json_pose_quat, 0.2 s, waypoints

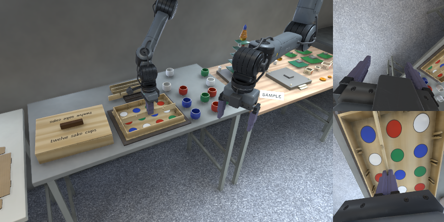R 361 -228 65, 0 0 -100, -42 -91 0, 3. L 415 207 268, 0 0 -100, 0 -100 0, 94. Base. Camera 1028 411 770, -62 -50 -61, -62 78 0
{"right": {"position": [0.361, -0.228, 0.065], "rotation": [0.002, 0.976, -0.216, 0.000], "gripper": 0.003}, "left": {"position": [0.415, 0.207, 0.268], "rotation": [0.000, 1.000, 0.000, 0.000], "gripper": 0.094}, "base": [0.000, 0.000, 0.000]}

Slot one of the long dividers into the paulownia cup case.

{"right": {"position": [0.361, -0.228, 0.037], "rotation": [0.002, 0.977, -0.212, 0.001], "gripper": 0.000}, "left": {"position": [0.414, 0.207, 0.268]}}
